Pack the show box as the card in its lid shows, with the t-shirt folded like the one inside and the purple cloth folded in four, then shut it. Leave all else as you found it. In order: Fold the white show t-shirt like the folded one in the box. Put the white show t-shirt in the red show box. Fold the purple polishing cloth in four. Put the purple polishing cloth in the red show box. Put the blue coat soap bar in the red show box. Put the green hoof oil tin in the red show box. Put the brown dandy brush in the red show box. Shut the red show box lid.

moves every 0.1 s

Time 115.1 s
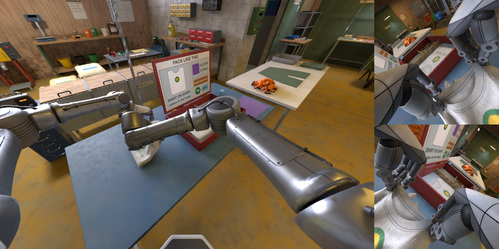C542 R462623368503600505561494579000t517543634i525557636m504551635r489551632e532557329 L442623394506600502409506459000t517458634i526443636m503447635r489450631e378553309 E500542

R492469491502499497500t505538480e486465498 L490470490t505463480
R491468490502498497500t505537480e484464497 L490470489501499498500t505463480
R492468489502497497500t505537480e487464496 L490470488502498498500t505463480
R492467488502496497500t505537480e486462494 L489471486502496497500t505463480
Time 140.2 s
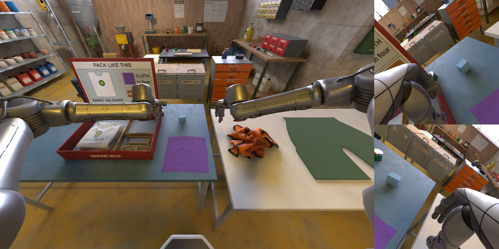C542 R546609390500600500501500600034t514526634i524576635m507576635r488576632e614525314 L460609390500600500499500400035t514475634i525424635m507424635r488424631e385548315 E500542

R480507471i500496500m500495500r500494500 L513508470m500505500r500505500
R478510466t501504500i500496500m500495500 L515511464t501496500i500504500m500504500r500504500
R478513465t500504499i500498500m500499500e492508507 L515513463i500503500
R480515465t501515496i499492498m500496499 L514515464t500497500
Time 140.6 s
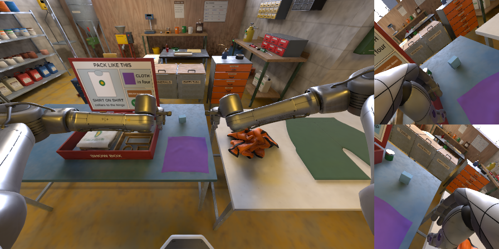C542 R539612379500600501501499600024t515531634i525571635m507570635r488571632e613528316 L466612379500600501499501400026t515471634i525429635m507430635r488429631e384553315 E500542

R482516465t500501500i500499500m500499500 L512516465t500497500i500502500m500502500e504512501
R484518465t500505499i500496499m500497499 L510518466t501490498i499506499m500504499e503513500
R487518467t499493502i501502501m500501500 L507518467t500499500i500499500m500499500e501515498
R489520467 L505521467i500498500m500498500e499519496
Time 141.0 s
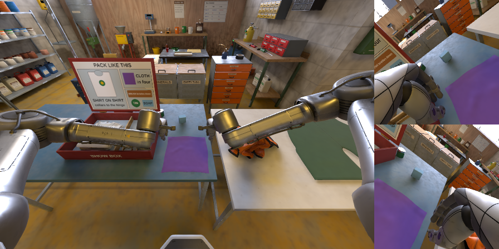C542 R531621363500600501501499600015t516537633i524567634m507568634r488570632e611534318 L470621363500600500499500400015t516464633i524434635m507433635r488430631e384559314 E500542

R491522468 L504522469500500500500e500520496
R492525468500500500500 L503524469e501522495
R493527468i500501500 L502526470e501524494
R493528469 L502529471500500500500e502526493
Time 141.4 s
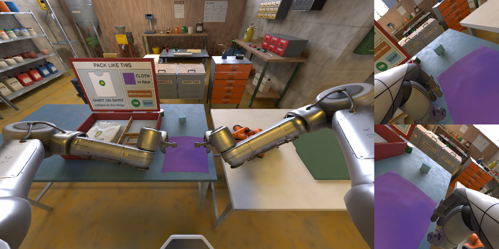C542 R527631350500600501501499600021t515532634i525569635m507569635r488570632e609544320 L472631351500600501499501400021t516468634i525431635m507430635r488430631e384568312 E500542

R495531470 L502531472501500500500e502527492
R496531471501500500500 L502530473e503525492
R498527476 L501526477
R499520482 L501520484
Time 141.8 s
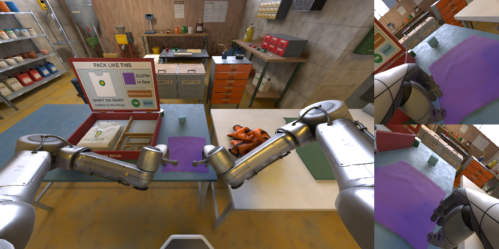C542 R526643339500600502501498600021t515532634i525570635m507569635r488570632e606557321 L472643340500600502499502400022t516468634i525431635m507430635r488430631e385578308 E500542

R500511490 L500510492
L500503497
hold
hold
hold
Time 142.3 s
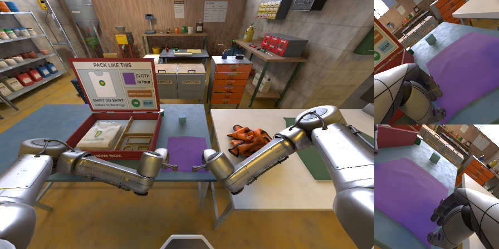C542 R526646337500600502501498600021t515532634i525570635m507569635r488570632e606561321 L472646338500600501499501400022t516468634i525431635m507430635r488430631e385581307 E500542

hold
R500499500
hold
R500499500
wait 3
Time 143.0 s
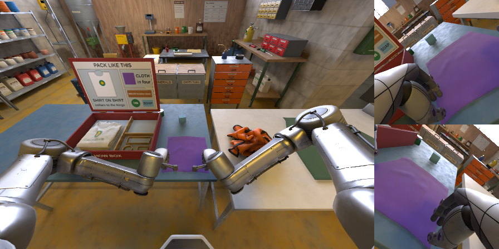C542 R525646337500600502501498600021t515532634i525570635m507569635r488570632e606560321 L472646338500600501499501400022t516468634i525431635m507430635r488430631e385581307 E500542

R502506500 L498506500
R503512501 L496512502
R502513501 L497513501
R501511500 L499510500
